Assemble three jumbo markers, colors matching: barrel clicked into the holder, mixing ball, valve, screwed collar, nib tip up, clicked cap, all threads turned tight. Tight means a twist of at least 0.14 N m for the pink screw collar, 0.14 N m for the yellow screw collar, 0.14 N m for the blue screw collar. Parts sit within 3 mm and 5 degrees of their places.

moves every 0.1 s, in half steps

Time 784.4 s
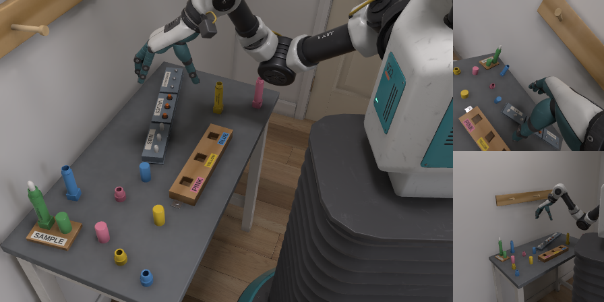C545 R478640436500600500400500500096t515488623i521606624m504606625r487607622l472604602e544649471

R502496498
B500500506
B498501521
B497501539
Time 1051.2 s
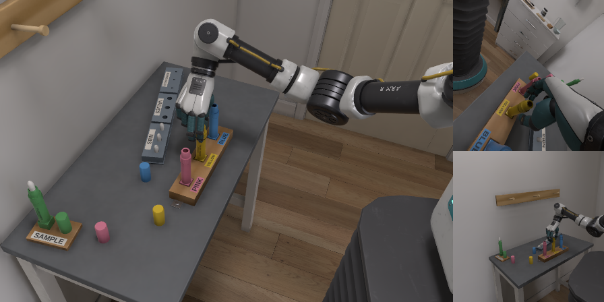C545 R496680440500600499474499403036t515521624i524572625m506573625r490540566l478539559e568642428

R504496500502498500500
hold
Rt500502500i500499500m500499500
Rt500505500i500495500m500495500
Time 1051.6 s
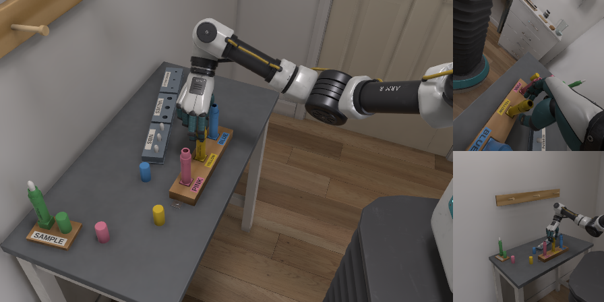C545 R496680440500600500475500403036t515521624i524572625m506573625r490540566l478539559e567642427

Rt500505500
Rt500505500i500495500m500495500
Rt500505500i500495500m500495500
Rt500504500i500495500m500495500
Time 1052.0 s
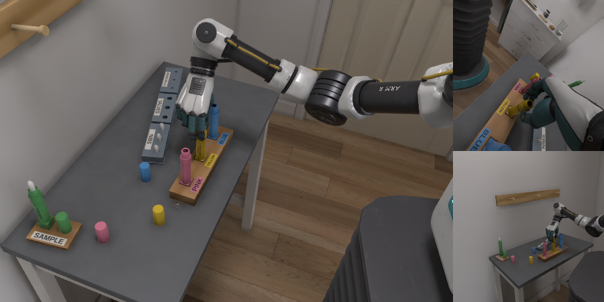C545 R496680440500600500475500403024t515527625i524566625m506567625r490540566l478539559e567642427

Rt500505500i500495500m500495500
Rt500499500i499500500m500494500
Rt500504499i499497499m500498499
Rt501509497i499495498m500497498r500500498l501500498
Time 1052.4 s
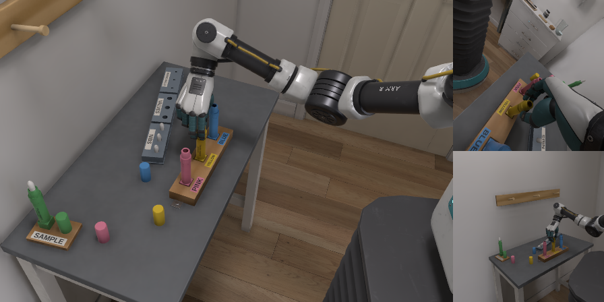C545 R496680440500600500475500403021t515528625i524565626m507563626r490540566l478539559e567642427

Rt501512497r500500497
R502496498500518500500t501509498l501501497
R502496498500546500500r500500497
R504496500500576500500r500500497l501500498
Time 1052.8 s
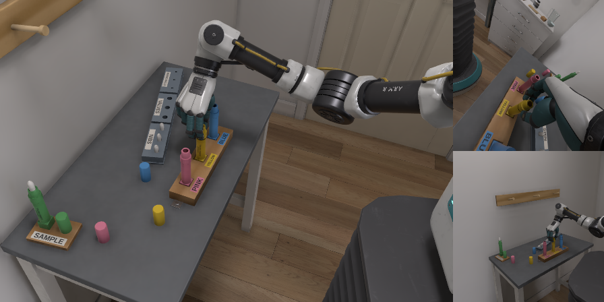C545 R496680440501600500456500410020t514529624i524564625m507564625r491540562l479540556e572643429

R504496500500594502500t502509498l500500498
R504496498500600502500t502510497i499495499m499496498r500500497l500500498
R504496496500598500500t503511497i499494499m499495498l500500498
R502496496500594500500m500494498r499500497l500501498
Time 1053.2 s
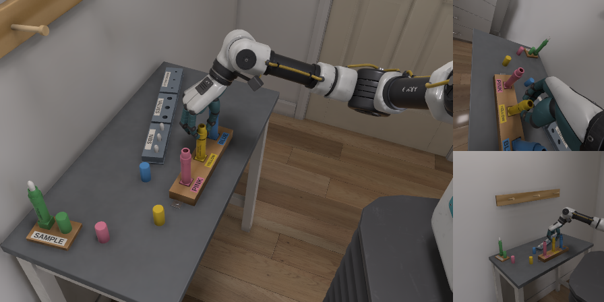C545 R496680441501600500410501457019t514530624i524565626m506564625r491540559l479540554e592643436

R502496496500594502500i498493498l500501498
R502498496502594502500r500501498l500501498
R502498496502600500500
R500496496500604500500
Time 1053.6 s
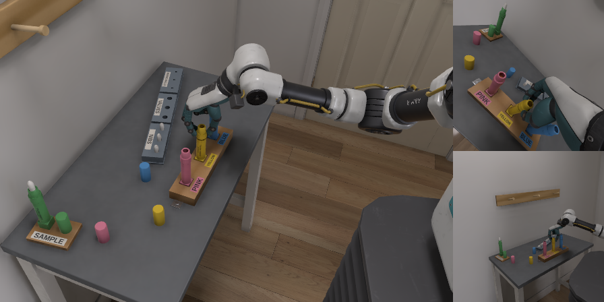C545 R497681440500600500401500513019t514530624i524565625m507564625r490541557l479541552e598652430

R500496496500608500500t504511497i499493498r499501499l500501499
R500496498502608500500
R500496496502608498500
R500496496502608498500m499496498r500502499
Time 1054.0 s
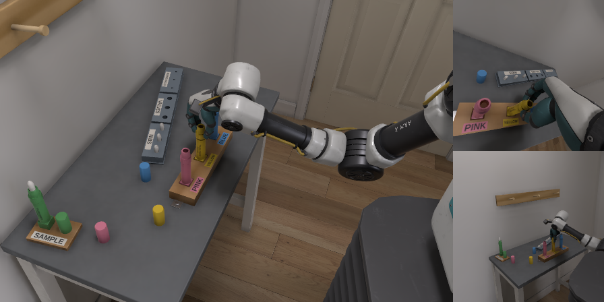C545 R496680440499600499443500582019t515529624i524564625m507563625r490542556l478542551e585665408

R500498496502610498500
R500496496502606498500
R500496496502592498500
R502496496500572498500
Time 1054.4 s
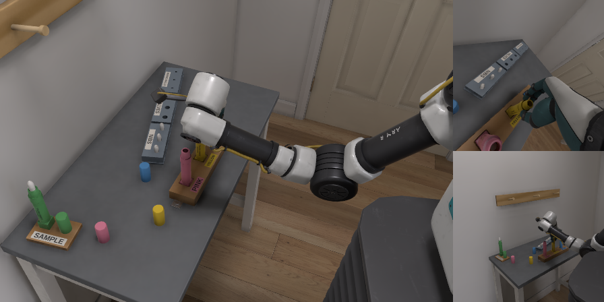C545 R496681440499600500506500600019t515529624i524564625m506562624r490543556l478542551e568664394

R502496496500544498500
Rt502510498i499494499m500498500
Rt501508498i499495499
hold
R502496498t501507498i499494498r500500501
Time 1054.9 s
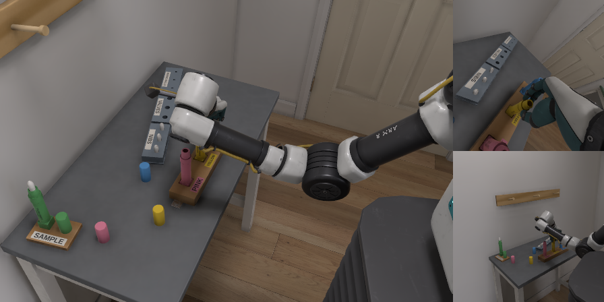C545 R496681440500600500519500598019t515529624i524565626m506563625r490543556l478542551e563662392

hold
hold
R502498498
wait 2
Rt501504499i499497499m500499499
Rt500499500i500500501m500501500
Rt500498500i500502500m500502500
Rt500496500i500504500m500504500
Rt500492500i500508499m500509500r500499502l500499501
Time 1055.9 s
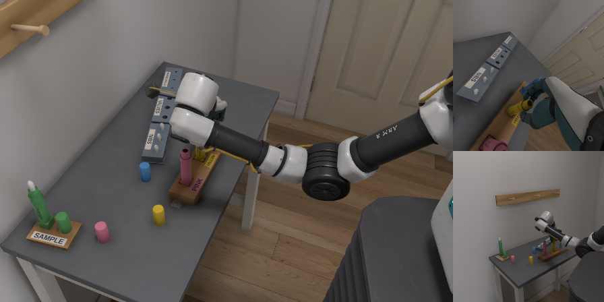C545 R496681440500600500519500598026t515526624i524568626m506566625r490543556l478542551e563662392

Rt500494500i500506500l501497503
Rr500497504l500499504
Rr500497504l500499503
R502496500500484500500m501500500r500497504l500500506
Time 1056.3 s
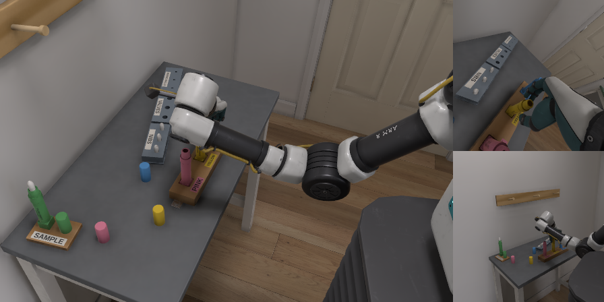C545 R496681440500600500519500598037t515521624i524573626m506573625r490540561l478540555e563662392

R502496500500456500500r500499503
R504496500500428500500r500500502
R504496498500408500500r500500502
R502496500500398502500r500500502
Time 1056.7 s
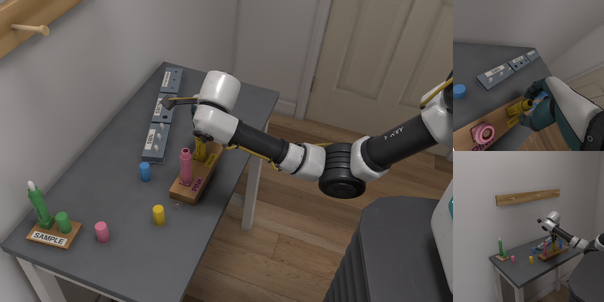C545 R496681440501600500468501595037t515521624i524573626m507572625r490539564l478540559e573666397

R502496500500394502500
R500496500500392502500r500501501
R500496498500392500500r500501501
R500496498498392500500
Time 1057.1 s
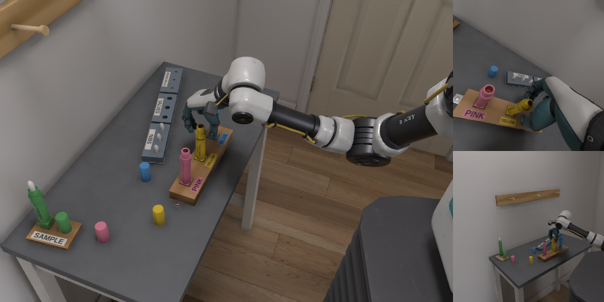C545 R496681440501600501412501548037t515521624i524573626m507572625r490540566l478540559e591662415

R500496498498394500500
R502496498498396502500
R500496498498402502500
R500496500498404502500
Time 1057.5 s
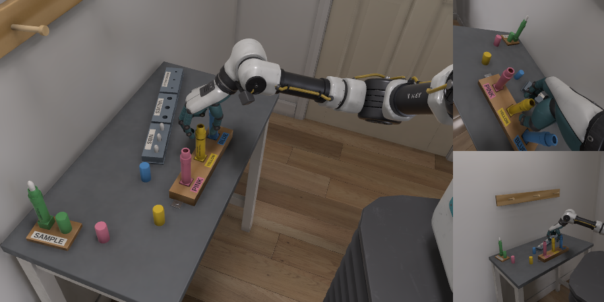C545 R496681440500600501402501479037t515521624i524573626m507572625r490540566l478540559e598647434

R498496500498406500500
R498496500498406500500
R498496498498402500500
R498496498498398500500
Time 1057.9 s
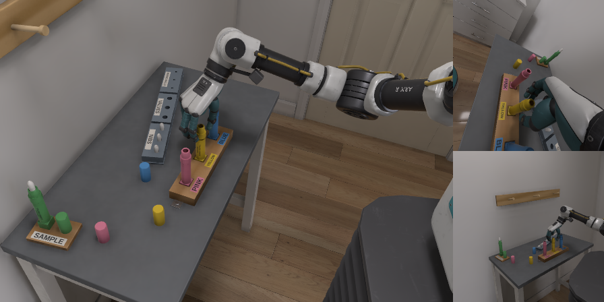C545 R496681441500600500436500423037t515521624i524573626m507572625r490540566l478540559e586644434

R500496496500408500500
R500496496500426500500
R502496496500454500500
hold
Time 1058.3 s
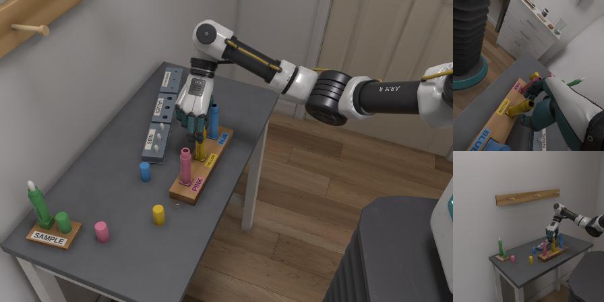C545 R495681440500600499475499403037t515521624i524573626m507572625r490540566l478540559e568642427

R504496500502496500500
R504496500
hold
Rt500505500i500494500m500495500
hold
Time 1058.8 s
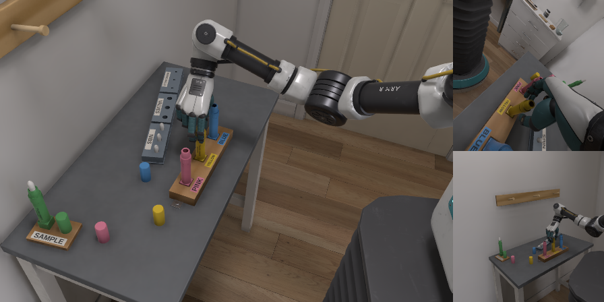C545 R496681440500600500475500403035t515522624i524572626m507572625r490540566l478540559e567642427

Ri500494500m500495500
Rt500504500i500494500m500495500
Ri500494500m500495500
Rt500503500i500494500m500495500
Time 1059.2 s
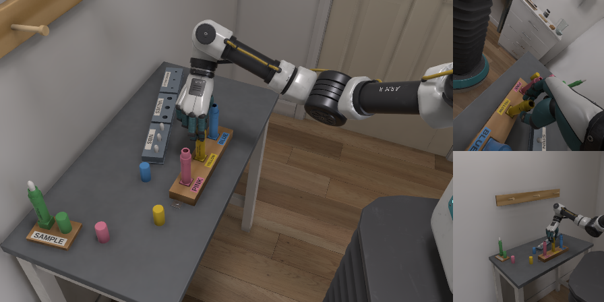C545 R496681440500600500475500403023t515527624i524564626m507565625r490540566l478540559e567642427

Rt501500500i499498499m500499500
Rt501505499i499497499m500499499r500500499
Rt501510497i499495498m499497498r500500497l501500498
Rt501512497i499494498m499495498
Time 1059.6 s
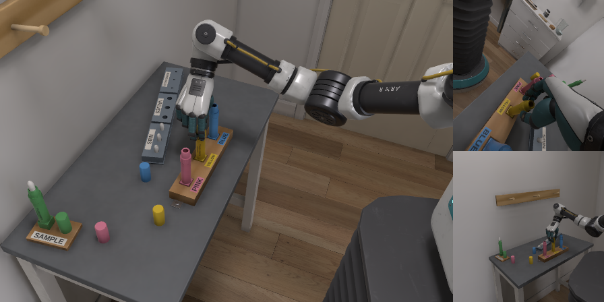C545 R496681440500600500475500403021t515528624i524563626m506564625r490540564l479540558e567642427

R502496500500514500500r500500497l501501497
R502496500500540500500i499493498m500495498r500500497
R504496500500570500500r500500497l500500498
R504496500500590500500r500500497l500500498
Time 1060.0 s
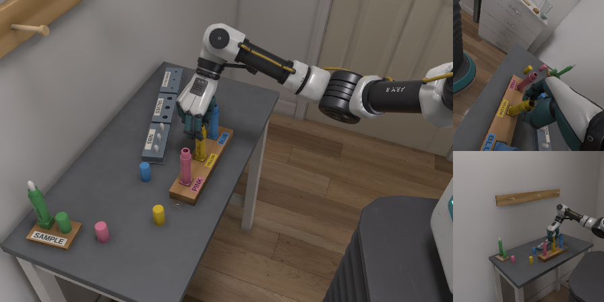C545 R496681441501600500445500416019t514529624i524563625m506564625r490540561l479540555e576643431

R504496498500602500500r500500497l500500498
R504496496500600502500
R504496496500596502500r500501498l500501498
R502496496500592502500
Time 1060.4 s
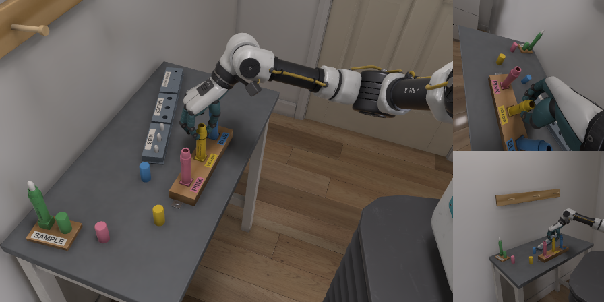C545 R496681441500600499405500469019t514529624i524563625m506564625r490540558l478541553e595644436

R500496496502594500500
R500496496502598500500t503510498r499501499l500501498
R502496496502604500500
R502496498502608500500
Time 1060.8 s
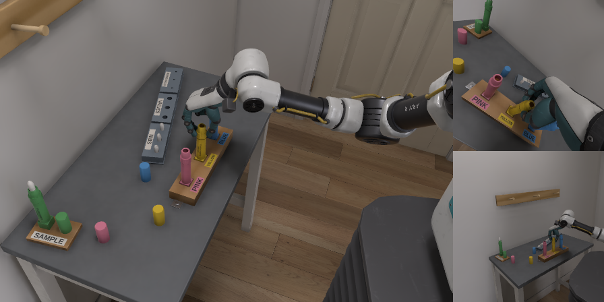C545 R496681440500600499404500527019t514529624i524563625m506564625r490541557l478542551e596655426

R502496498502608500500r500501499
R502496496502610500500
R502496496502610500500
R502496496500610498500
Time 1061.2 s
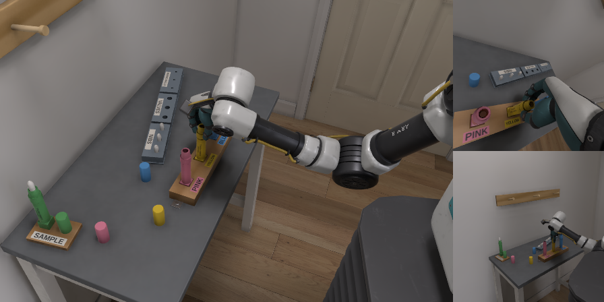C545 R496681440499600499456500590019t514529624i525563625m506564625r490542556l478542551e582666403

R502496496500608498500
R502496496502594498500
R501496494502578498500
R502496496502550498500
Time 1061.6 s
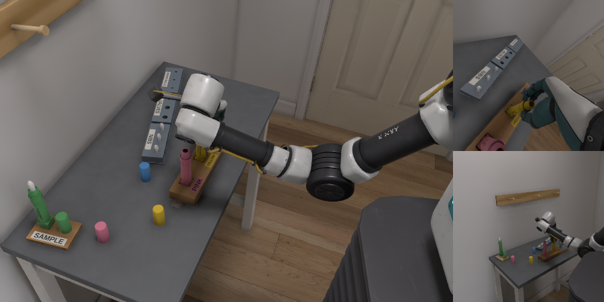C545 R496681440499600500515500599019t514529624i525563625m506564625r490542556l478542551e566663393

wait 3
Rt502506498i499496499m500497499r500501500
Rt500501500i500499500m500499500r500501500
Rt500498500i500502500m500502500r500499500
Rt500496500i500504500m500504500r500499500
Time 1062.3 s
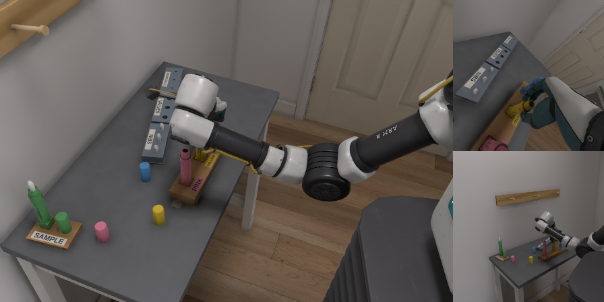C545 R496681440500600500519500598022t514527624i525564626m506565625r490542556l478542551e563662392

Rt500493500i500510500m500508500r500499501l500499501
Rt501494500i499509500r500499504l500500503
Ri499505500l500499503
Rt501499500r500499507l501498506
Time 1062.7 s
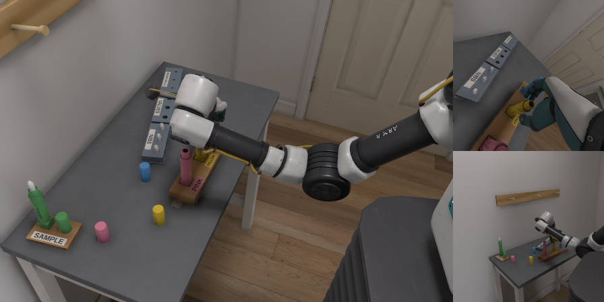C545 R496681440500600500519500598036t514521624i524573626m506572625r490541559l478542553e563662392

R502496498500490500500l501498503
R502496498500462500500r500500504l500500503
R502496498500434500500r500500502l500500502
R502496500500412502500r500500502
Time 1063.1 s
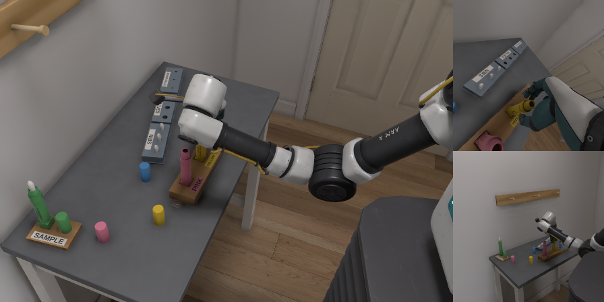C545 R496681440500600500496500600036t515521624i524573626m506573625r490540565l478540557e568664394

R502496500500400502500
R502496500500392500500l500500501
R502494500500392500500
R502494498498392500500l501499501
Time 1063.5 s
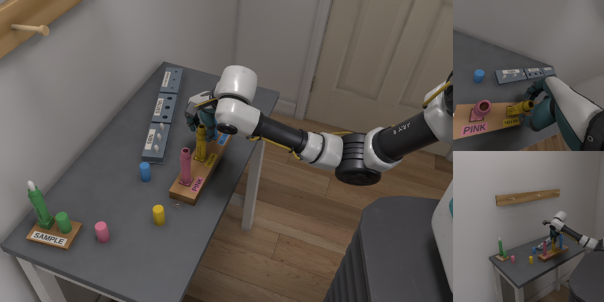C545 R496681440501600500432500573036t515521624i524573626m506573625r490540566l478540559e586665408

R502494498498392502500
R500494498498392502500
R500496498498394502500
R500496498498400500500
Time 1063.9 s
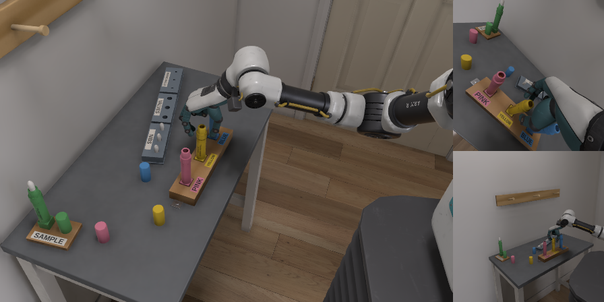C545 R497681440501600501400500507036t515521624i524573626m506573625r490540566l479539560e598651430

R498494498498404500500
R498494500498408500500
R498494500498406500500
R498494500498404500500
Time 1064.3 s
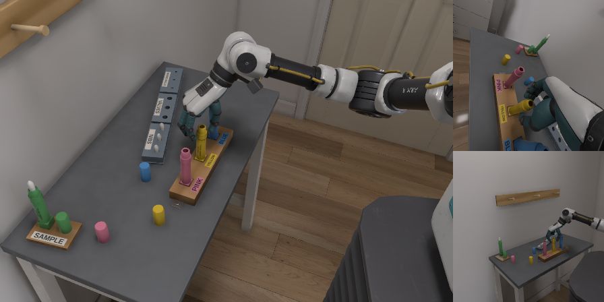C545 R496681441501600500416501445036t515521624i524573626m506573625r490540566l479539560e591644435

R498494498498398502500
R500496496498406502500
R500496496500420500500
R502496496502450500500
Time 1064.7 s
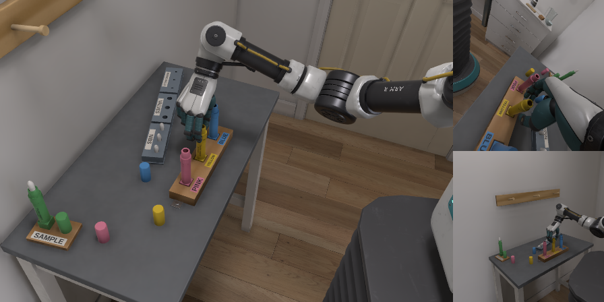C545 R496681441500600499466499406036t515521624i524573626m506573625r490540566l479539560e571642429

R502494496502476500500
hold
R504496500500500500500
hold
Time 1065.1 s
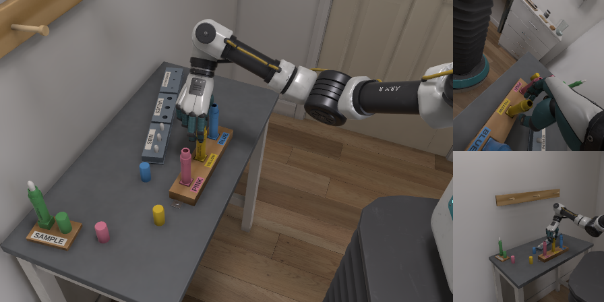C545 R496681440500600500476500403036t515521624i524573626m506573625r490540566l479539560e567642427

hold
Rt500505500i500494500m500495500
hold
Ri500494500m500495500
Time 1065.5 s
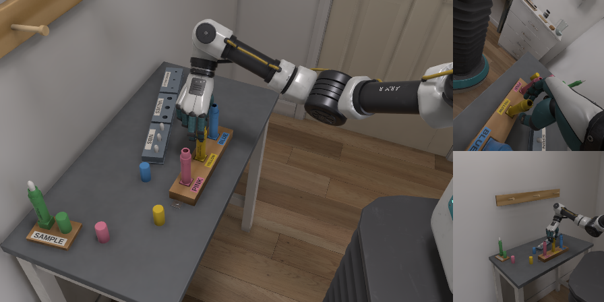C545 R496681440500600500475499403029t515524624i524568626m506569625r490540566l479539560e567642427

Rt500504500i500494500m500495500
Ri500494500m500495500
Rt500503500i500499499m500495500
Rt500499500m500495500
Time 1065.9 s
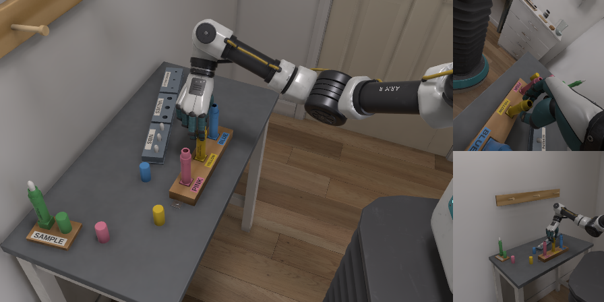C545 R496681440500600499475499403022t515527624i524565626m506563625r490540566l479539560e567642427

Rm500495500
Rt500503500i499497500m500499500
Rt501508498i499495499m500498498r500500498l500500498
R502498498500510500500t501507499r500500497l500500497
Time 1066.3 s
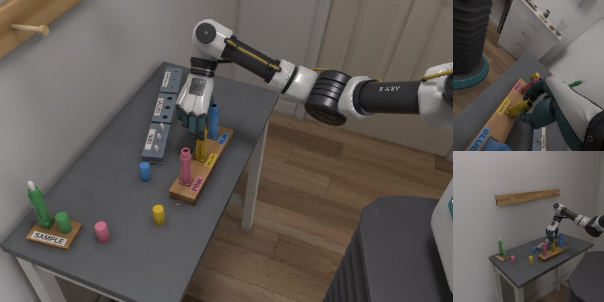C545 R496681440500600500475500403021t515527624i524564625m506562626r490540566l479539559e567642427

R502498500502536500500i500496499
R504498500502564500500t500507498m500497499r500500497l501500497
R504496500500588500500t501508498i499496499r500500497
R504496498500600500500t501509498i499495499m500496499l501501498
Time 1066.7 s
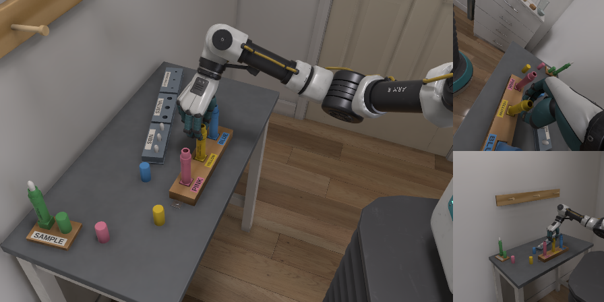C545 R496681441501600500441501419020t514528624i524564625m506562625r490540562l479539556e580644432

R504498498500600500500t502509498i499494499m500495498r500500497l500501498
R504498496500596502500t502510498m500494498l500500498
R502498496500594502500t503510498r500500497l500500498
R502498496500594502500i499494498r500501498l500501498
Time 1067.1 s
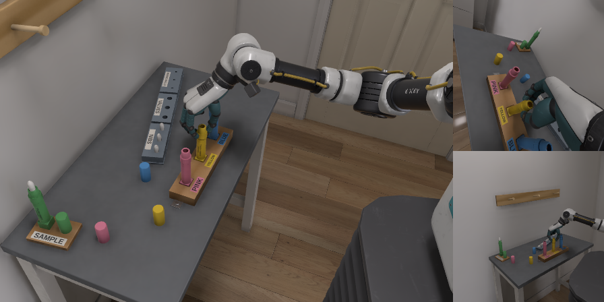C545 R496681441501600500404501473019t514528624i524563626m507562625r491540559l479540553e596645436

R502498496500598500500
R502498496500604500500
R502498496502608500500r499501499l500501499
R502496496502610500500
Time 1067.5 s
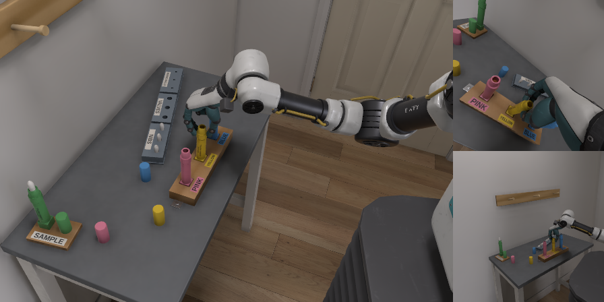C545 R496681441500600499409500541019t514528624i524563625m507562625r490541558l479541552e595658422

R500498496502610500500
R500498496502608498500t503511497m499496498r500501499
R499498494500610498500
R499496494500610498500
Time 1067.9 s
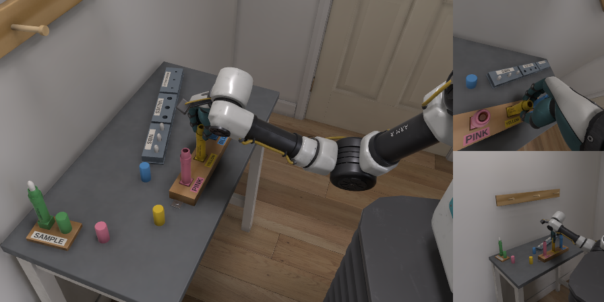C545 R496681440499600499461501592019t515528624i524563625m506562625r490542556l478542551e578666400

R500496496502598498500
R500496496502580498500
R502496496502554498500
R502496496502526500500
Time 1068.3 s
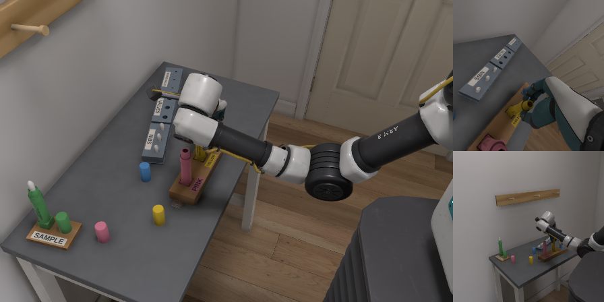C545 R496681440500600500516500599019t515529624i524564625m506562625r490542556l478542551e564662392

R502496496500508500500
hold
R502496498
Rt502507498i499495499m500497499r500501499
Rt500502500i500499500m500499500r500501500
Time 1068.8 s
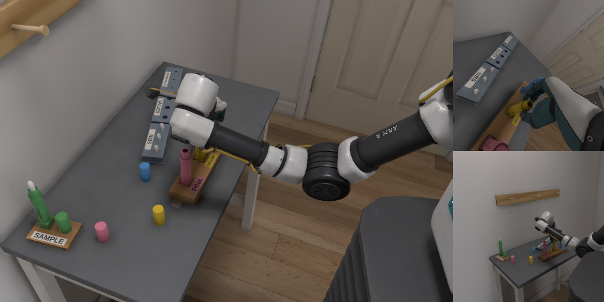C545 R496681440500600500519500598020t515528624i524564626m506562625r490543556l478542551e563662392

Rt500499500i500501500m500501500r500499500
Rt500497500i500503500m500504500r500499500
Rt500495500i500506500m500507500r500499501
Rt500492500i500508500m500509500r500499502l501498503
Rt500495500r500499506l500498505
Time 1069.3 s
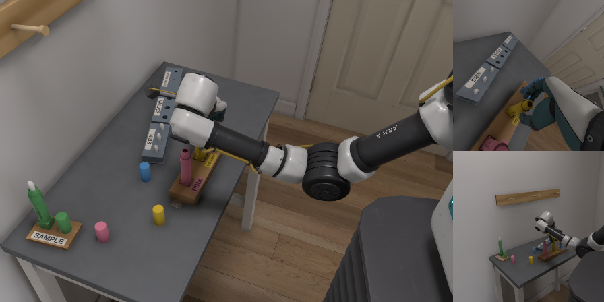C545 R496681440500600500519500598034t515522624i524571626m506570625r490541558l479540552e563662392

Rt500498500i499503500r500499505l500499504
Ri499500500l500499502
Rr500500502l500500502
R502496498500494500500m501500500r500500502
R502496498500468500500r500500502
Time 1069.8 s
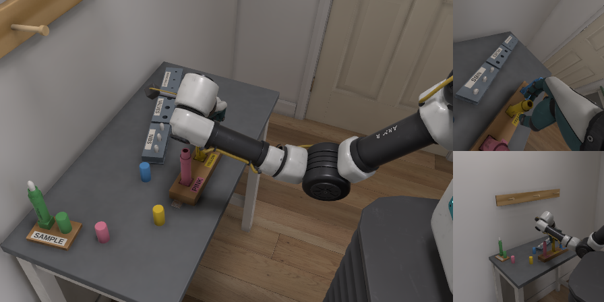C545 R496681440500600500518500598036t515521624i523572625m506572625r490540563l478539557e563662392

R502498500500438500500r500500502l501500502
R504498500500414500500r500500502
R504496500500402500500r500500502
R502496500500394502500l500500501
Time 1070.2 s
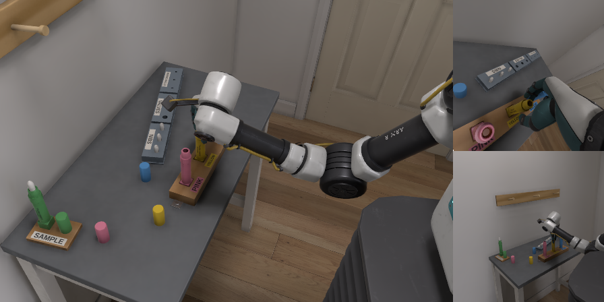C545 R497681440501600500466501594036t515521624i523572625m507572625r490540565l479539559e576666398

R500496498500392502500
R500496498500392502500
R500496498498392502500
R502496498498392500500
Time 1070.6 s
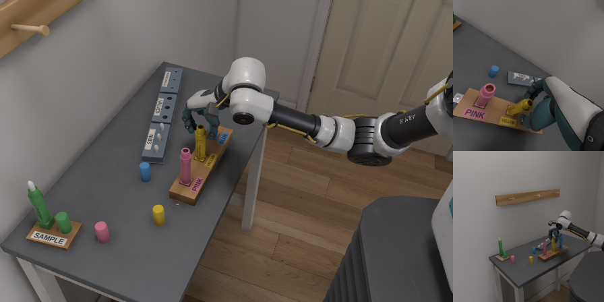C545 R496682440500600500411500546036t515521624i523572625m507572625r490540566l479539559e593660419

R502496498498396500500
R500494498498412502500
R498494498498432502500
R498494498498462502500
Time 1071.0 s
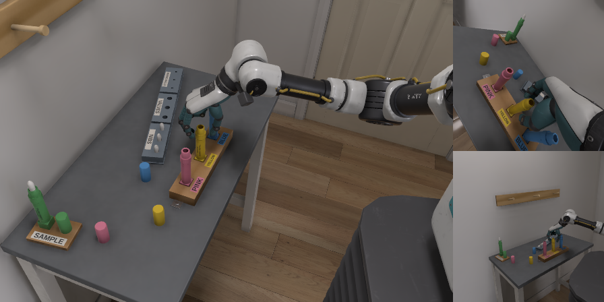C545 R496681440500600500401500486036t515521624i523572625m507572625r490540566l479539559e598647434

hold
hold
R502498500t500501500i500499500m500499500
Rt500510500i500495500m500490500
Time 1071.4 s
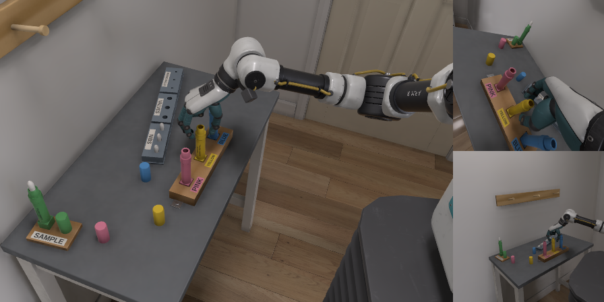C545 R496681440499600500402499479036t515521624i523572625m507572625r490540566l479539559e598646435

hold
Rt500504500i500495500m500495500
Rt500503500i500495500m500501500
Rt500499500i500495500
